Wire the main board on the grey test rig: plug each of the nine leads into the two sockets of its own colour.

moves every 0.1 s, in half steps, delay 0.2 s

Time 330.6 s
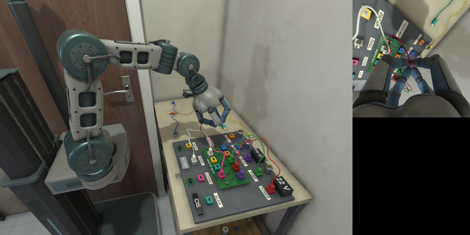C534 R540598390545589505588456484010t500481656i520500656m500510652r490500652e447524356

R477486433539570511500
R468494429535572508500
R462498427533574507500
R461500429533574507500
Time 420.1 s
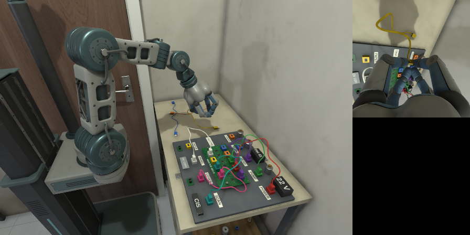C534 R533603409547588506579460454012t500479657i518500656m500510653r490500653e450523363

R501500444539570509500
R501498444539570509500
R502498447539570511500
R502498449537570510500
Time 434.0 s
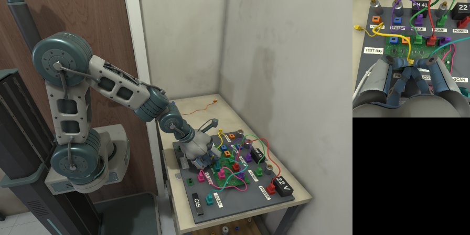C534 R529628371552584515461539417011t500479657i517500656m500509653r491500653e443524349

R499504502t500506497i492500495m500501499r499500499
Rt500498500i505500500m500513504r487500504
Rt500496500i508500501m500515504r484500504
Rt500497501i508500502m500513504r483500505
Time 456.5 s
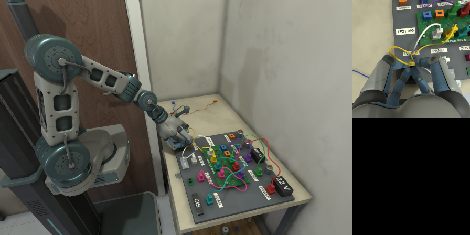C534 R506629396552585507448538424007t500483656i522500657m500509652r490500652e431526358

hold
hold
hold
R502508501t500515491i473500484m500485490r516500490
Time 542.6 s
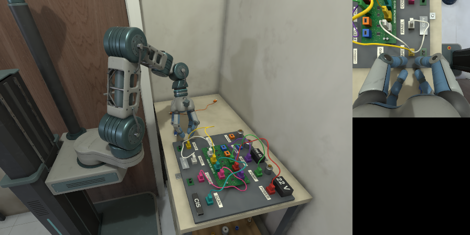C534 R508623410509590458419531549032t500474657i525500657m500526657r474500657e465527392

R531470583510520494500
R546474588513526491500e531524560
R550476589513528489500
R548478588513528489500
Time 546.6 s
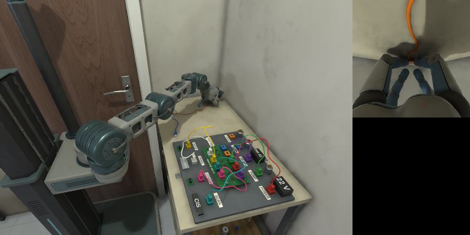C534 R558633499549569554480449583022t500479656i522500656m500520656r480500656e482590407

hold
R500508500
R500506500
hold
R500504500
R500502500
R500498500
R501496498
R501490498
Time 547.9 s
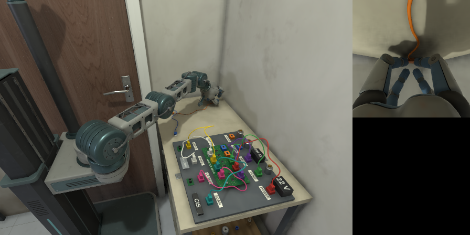C534 R558631499548569554481449584022t500478657i522500657m500519656r481500655e482588408

R500488500
hold
hold
hold
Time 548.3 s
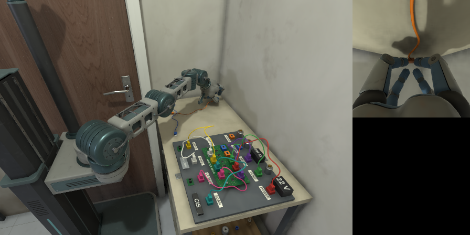C534 R558628499548569553481449584022t500478657i522500657m500519656r481500655e482587408

R486478490497502503500
R474454482495504505500
R461430475493508509500
R454422473491510510500e470420496
R450414470489510511500e467416493
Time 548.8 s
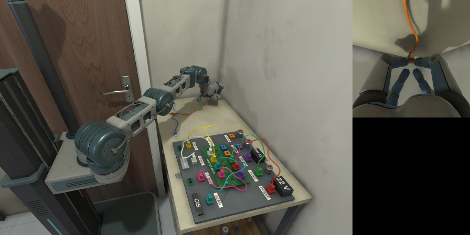C534 R555622497548572551483450585021t500478657i522500657m500519656r481500655e479581407

R449410467487510511500e471426500
R456410465487512509500e474434505
R465414461487514509500e481432509
R491416452488516507500
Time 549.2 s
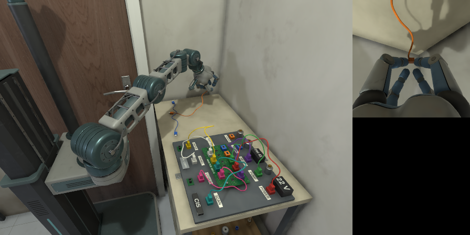C534 R544602489546579541495457590021t500478657i522500657m500519656r481500655e473565406

R522426444487520503500
R550448439487522496500
R564466435487522494500
R561488421489524493500
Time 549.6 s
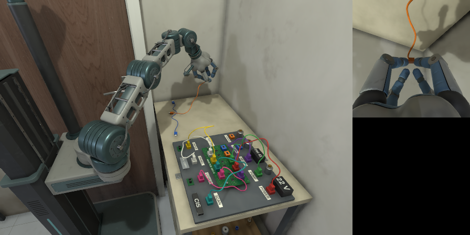C534 R547587478549583528507464593021t500478657i522500657m500519656r481500655e473552407

R551508412489524493500
R530528407489520495500e495506472
R513538406490518497500
R504542404490518497500
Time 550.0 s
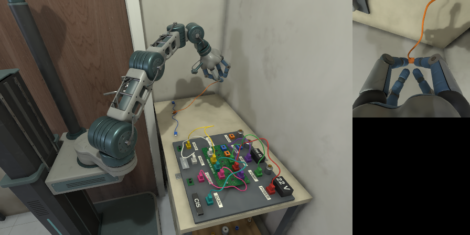C534 R557587462555582516519470593021t500478657i522500657m500519656r481500655e475549404

R497540406491518495500
R481534410491514487500
R466528412491510481500
R458540420491508479500e418488450
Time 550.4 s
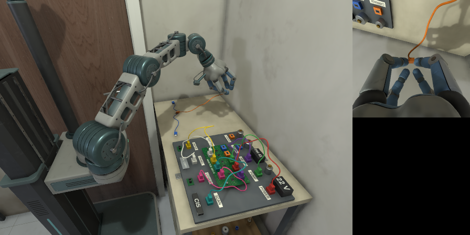C534 R558596440561579502530475592021t500478657i522500657m500519656r481500655e468550394

R462564435493506481500e431476458
R469582448494504486500i497499499e454474471
R473586453495504488500e477480485
R480586461496504491500e493490496
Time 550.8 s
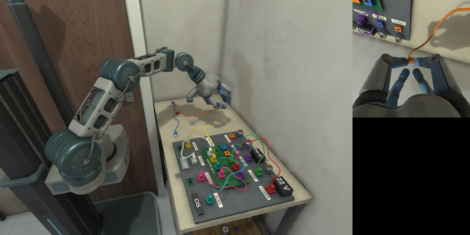C534 R551606426571571496530475592021t500478657i522500657m500519656r481500655e454546385

R485576471498504493500e507498506
R489562480497502495500e512500510
R492550485i498499499e514502510
R494536490e514506510
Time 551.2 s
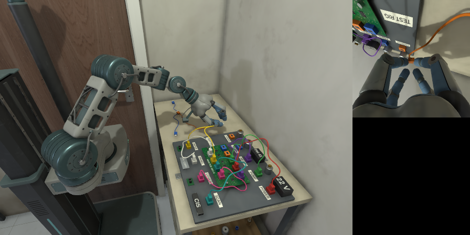C534 R547624418575565492531475592022t500478657i522500657m500519656r481500655e454545385

R499528496i498499499e512506508
R500522500500500500500i498499499e514504510
R499516502i498499499
Ri498499499
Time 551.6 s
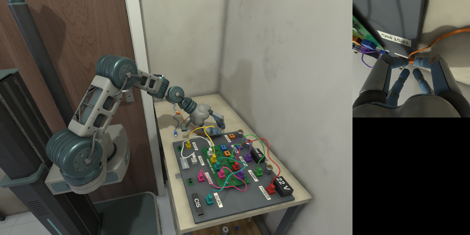C534 R547630417576565492531475592022t500478657i522500657m500519656r481500655e456546387

Ri498499499
Ri499499500
Ri499498500
Ri499498500
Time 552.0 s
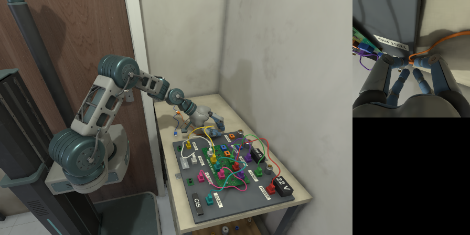C534 R547631417576565492531475592022t500478657i521500656m500519656r481500655e457546387

R500506500t500503499i498498499m500499500r501500500
R500514500i497498499m500498499r502500499
R499518502i498498499e512502510
R500520500i499498500e514502510
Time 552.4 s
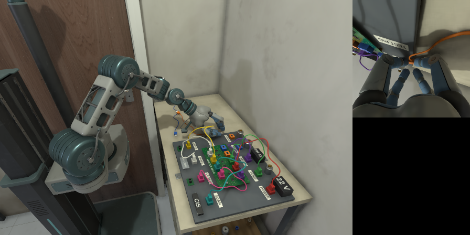C534 R547631417576565492531475592021t500478657i520500656m500518656r481500655e457546388

R500520500i499498500r501500500e514502510
R499518502499500502500e510504509
R499512502e507498504
R499504502e508492502
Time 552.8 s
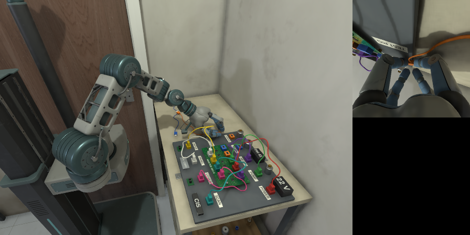C534 R547632417577564491531475592019t500479656i520500655m500517655r483500655e459545389

R499496502
R499486502
R500478500
R501476498t500501500m500501501r498500501e502482494
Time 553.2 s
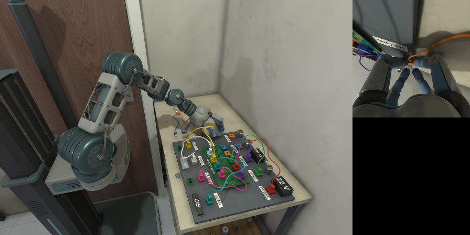C534 R546631418576565491531476592020t500478657i521500656m500517655r483500655e459543388

R501482498e503484497
hold
hold
hold
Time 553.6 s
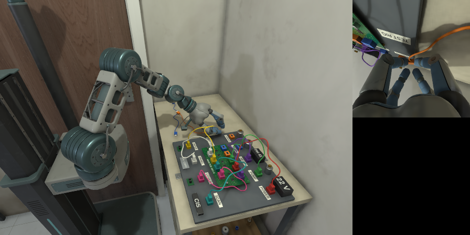C534 R547627418576565492531475592021t500478657i522500657m500518656r482500656e459540387

hold
Rt500504498i494500497m500497498r503500498
Rt500505498i493500497m500496498r504500498
Rt500505498i492500497m500496498r505500498
Rm500497499
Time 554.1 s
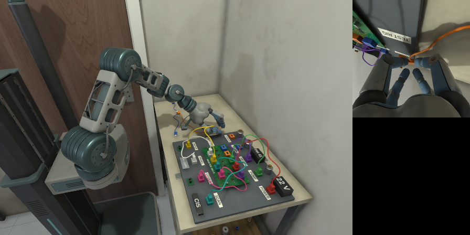C534 R546627417576565491531475592019t500479657i521500656m500516655r483500655e459541387

hold
Ri493501497
hold
R502498501501500502500
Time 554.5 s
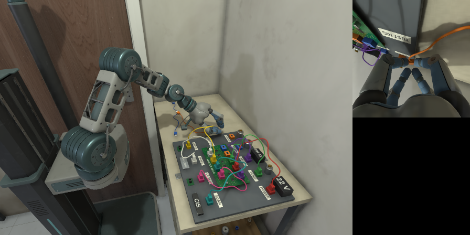C534 R547627417576565491531475592016t500479657i521500656m500514654r486500653e459541387

R508482502507504512500
R515462506515510521500
R523448515529520516500t500505498i492501496m500499500r501500500
R531440523542532507500t500504498i493501496m500500501r500500501
R540432530551542504500t500505498i492501496m500499500r501500500
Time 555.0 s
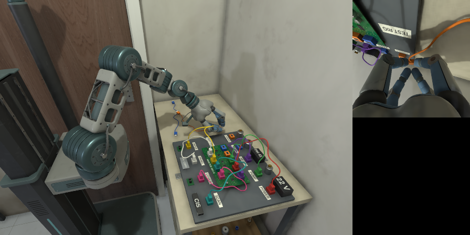C534 R549620419568573494541469586015t500479657i520500656m500513654r487500653e461537383

R547426534555548503500t500506498i490501496m500497499r502500499
R549424534557550503500t500507497i488501495m500495497r504500497
R546426536559552506500t500509496i486501493m500494496r506500496
R544426535558552508500t500510496i485501492m500493496r507500496
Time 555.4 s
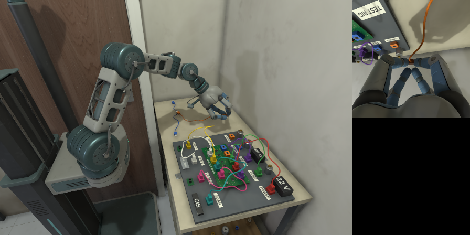C534 R557608425565576499563446556014t500479657i520500656m500512654r487500653e465536382

R544428535556552507500t500511495i483501491m500493496r508500496
R542430535556554509500i483501491m500493496e538514521
R536440529555556511500i483501491e538516521
R521468508551558512500i484501491e523512508
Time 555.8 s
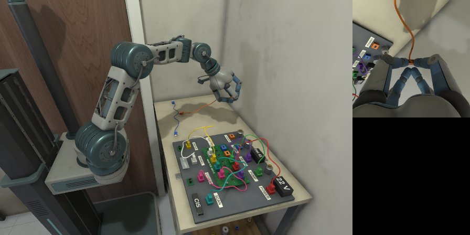C534 R567590434561579508579439496011t500480656i520500656m500510652r490500652e472538385

R504496487548560513500i484501491e503508490
R488518468546562513500i484501491e490510476
R481532457544562514500i484501492
R479536455542564514500i484501492
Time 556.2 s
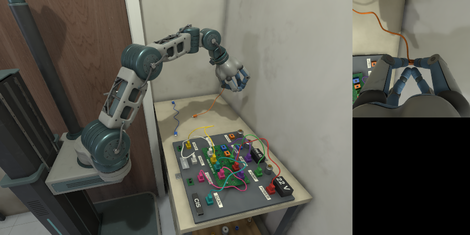C534 R568588433557582511571458443011t500480656i519500656m500510652r490500652e475540385

R479538457541564516500i484501492
R478536461541566516500i484501492
R478536461539566515500i484501492
R480534461539566515500i484502491
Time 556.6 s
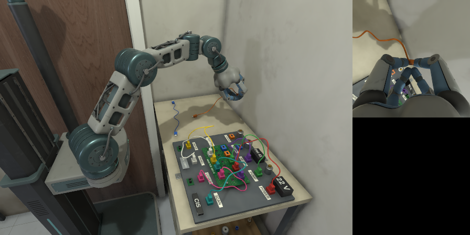C534 R564596423552585510538487408011t500480656i519500656m500510652r490500652e470541378

R480538461537568515500i484502491
R478548461536568512500i484502491
R473564463534564512500i484502492e473514478
R470576465531554507500i484502492e470520481
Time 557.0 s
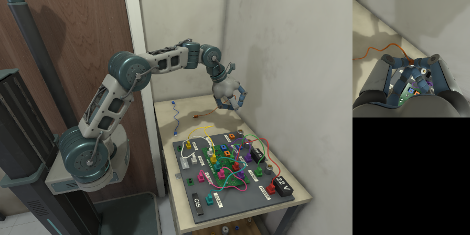C534 R560603416548587509496512401011t500480656i519500655m500510652r490500652e467542373

R471580469524542503500i484502492
R473572476519532499500i484502492
R480558482515524500500i484502492
R488532490508514500500i484502492
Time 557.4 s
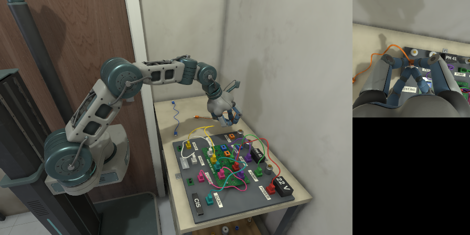C534 R554618409548587509461530413011t500480656i519500656m500510652r490500652e461545370

Rt500510496i486500494m500495498r505500498
R500500500t500506498i492500497m500501501r499500501
Rt500504499i494500498m500503502r497500502
Rt500505498i493500497m500502501r498500501
